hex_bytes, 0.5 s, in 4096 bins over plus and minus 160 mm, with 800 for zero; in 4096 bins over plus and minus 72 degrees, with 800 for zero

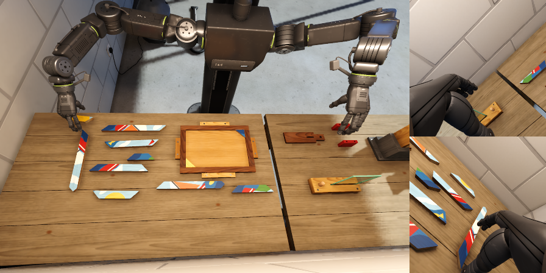R -439 712 453, 0 100 2, 8 2 -100, 81, tips 13 -11 103, 20 89 104, 5 90 105, -9 33 55, -18 33 50. L 454 514 364, 0 100 0, -1 0 100, 81, tips 13 10 103, 18 -89 104, 3 -90 105, -11 -90 102, -24 -88 86. Base. Camera 826, 6 87 48, 100 -7 0

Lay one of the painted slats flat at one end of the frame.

5D55DA9077E98088B5000800800800800800800800800800800800800800800800800800800800800800000800800800800800800800800800800800800800800800800800800
